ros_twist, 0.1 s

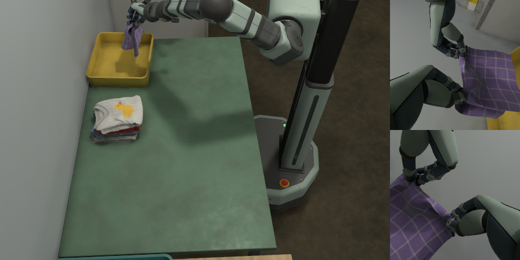R 635 -50 1030, 54 8 -84, 81 24 54, 0, tips 18 37 103, 17 50 106, 3 44 105, -11 41 102. L 621 49 1028, 55 1 -84, -59 71 -38, 0, tips 14 -30 105, 16 -42 105, 4 -40 106, -11 -38 102. Base. Camera 203 1219 1920, 10 -61 -79, -99 -15 -1

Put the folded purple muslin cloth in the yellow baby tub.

right_twist: {linear: {x: 0.097, y: 0.020, z: -0.006}, angular: {x: 0.02, y: -0.25, z: -0.07}}
right_gripper: {position: 0.000}
right_thumb: {thumb_x: 0.000, thumb_y: 0.000, thumb_z: 0.000}
right_index: {index_x: 0.000, index_y: 0.000, index_z: 0.000}
right_middle: {middle_x: 0.000, middle_y: 0.000, middle_z: 0.000}
right_ring: {ring_x: 0.000, ring_y: 0.000, ring_z: 0.000}
left_twist: {linear: {x: 0.101, y: 0.017, z: -0.009}, angular: {x: 0.03, y: -0.17, z: -0.04}}
left_gripper: {position: 0.000}
left_thumb: {thumb_x: 0.000, thumb_y: 0.000, thumb_z: 0.000}
left_index: {index_x: 0.000, index_y: 0.000, index_z: 0.000}
left_middle: {middle_x: 0.000, middle_y: 0.000, middle_z: 0.000}
left_ring: {ring_x: 0.000, ring_y: 0.000, ring_z: 0.000}
cmd_vel: {linear: {x: 0.000, y: 0.000}, angular: {z: 0.00}}
